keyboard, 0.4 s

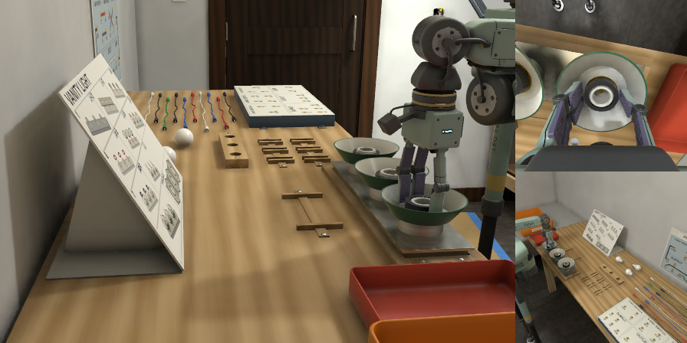R 264 326 863, 0 100 0, 29 0 -96, 61. Base. Camera 1253, 0 31 95, 100 -1 0

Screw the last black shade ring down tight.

> q51
